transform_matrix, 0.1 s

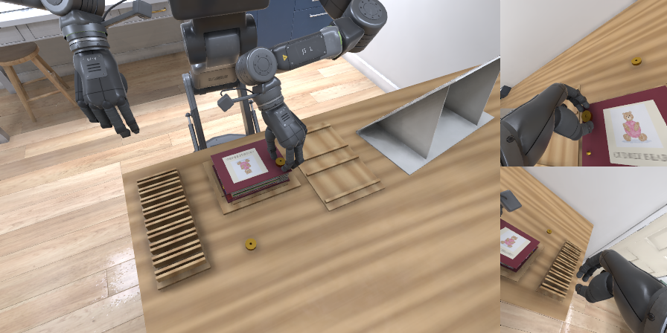R 422 -288 198, 0 0 -100, 100 1 0, 10, tips 15 34 124, 24 59 125, 7 59 125, -10 40 66, -22 39 60. L 498 16 61, 2 1 -100, -91 -42 -2, 27, tips 15 -26 124, 24 -68 126, 6 -68 125, -10 -40 66, -22 -39 60. Base. Camera 864 -180 556, -59 19 -79, 31 95 0
right matrix: -0.012 1.000 0.000 0.422 1.000 0.012 0.001 -0.288 0.001 0.000 -1.000 0.198; gripper: 0.010; thumb: 0.015 0.034 0.124; index: 0.024 0.059 0.125; middle: 0.007 0.059 0.125; ring: -0.010 0.040 0.066; little: -0.022 0.039 0.060
left matrix: 0.421 -0.907 0.017 0.498 -0.907 -0.421 0.006 0.016 0.002 -0.018 -1.000 0.061; gripper: 0.027; thumb: 0.015 -0.026 0.124; index: 0.024 -0.068 0.126; middle: 0.006 -0.068 0.125; ring: -0.010 -0.040 0.066; little: -0.022 -0.039 0.060
base: 0.000 0.000 0.000

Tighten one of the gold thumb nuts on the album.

right matrix: -0.011 1.000 0.001 0.422 1.000 0.011 0.002 -0.289 0.002 0.001 -1.000 0.197; thumb: 0.016 0.034 0.125; middle: 0.007 0.060 0.125; little: -0.021 0.039 0.059
left matrix: 0.420 -0.908 0.015 0.498 -0.908 -0.420 0.008 0.016 -0.001 -0.017 -1.000 0.061; little: -0.021 -0.039 0.060
